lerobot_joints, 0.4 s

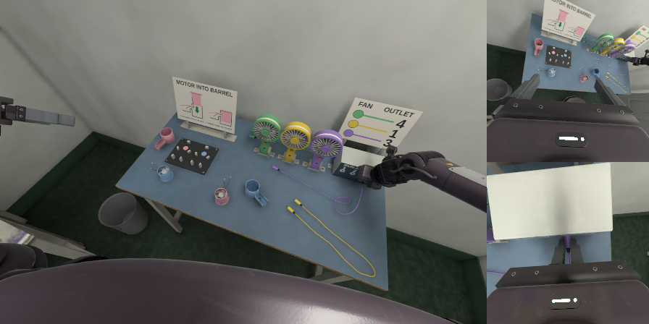R joints 67 57 -99 75 -37 -17 115, 580 -398 60, 40 -8 -91, -20 -98 0, 11. L joints 46 134 -55 117 -28 45 -72, 378 469 436, 56 -39 -73, -22 -92 32, 110. Torso joints 841. Base. Camera 122 12 741, 56 9 -82, 15 -99 0
{"right_j1.pos": 66.5, "right_j2.pos": 56.7, "right_j3.pos": -98.7, "right_j4.pos": 75.1, "right_j5.pos": -37.2, "right_j6.pos": -16.6, "right_j7.pos": 115.1, "right_grip.pos": 10, "left_j1.pos": 46.2, "left_j2.pos": 134.3, "left_j3.pos": -55.1, "left_j4.pos": 117.0, "left_j5.pos": -28.1, "left_j6.pos": 45.0, "left_j7.pos": -72.2, "left_grip.pos": 100, "t1.pos": 840.8, "forward.pos": 0.0, "left.pos": 0.0, "turn_left.pos": 0.0}

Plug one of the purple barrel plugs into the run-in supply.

{"right_j1.pos": 66.5, "right_j2.pos": 55.0, "right_j3.pos": -98.4, "right_j4.pos": 72.1, "right_j5.pos": -36.5, "right_j6.pos": -15.8, "right_j7.pos": 114.3, "right_grip.pos": 0, "left_j1.pos": 45.7, "left_j2.pos": 133.8, "left_j3.pos": -54.6, "left_j4.pos": 116.7, "left_j5.pos": -28.2, "left_j6.pos": 44.8, "left_j7.pos": -72.0, "left_grip.pos": 100, "t1.pos": 840.6, "forward.pos": 0.0, "left.pos": 0.0, "turn_left.pos": 0.0}
